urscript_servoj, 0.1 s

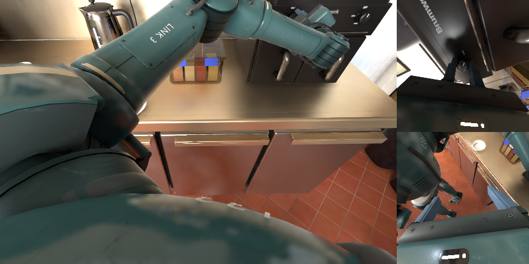R joints 87 48 -43 110 -44 90 -39, 318 -103 373, -24 72 -65, 90 42 13, 110. L joints 102 14 -124 62 -155 85 -18, 726 272 258, 70 72 0, -44 43 -79, 27. Torso joints 385. Camera 85 54 449, 47 45 -76, 69 -72 0
servoj([1.5188, 0.8324, -0.7555, 1.9229, -0.7649, 1.5766, -0.6812]) # right
rq_move(0) # right
servoj([1.7886, 0.2491, -2.1664, 1.0862, -2.7040, 1.4896, -0.3099]) # left
rq_move(192) # left
set_torso([0.385])

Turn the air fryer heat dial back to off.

servoj([1.5149, 0.8345, -0.7555, 1.9248, -0.7658, 1.5756, -0.6840]) # right
servoj([1.7594, 0.2650, -2.1095, 1.0891, -2.7607, 1.4975, 0.1548]) # left
rq_move(204) # left
set_torso([0.386])
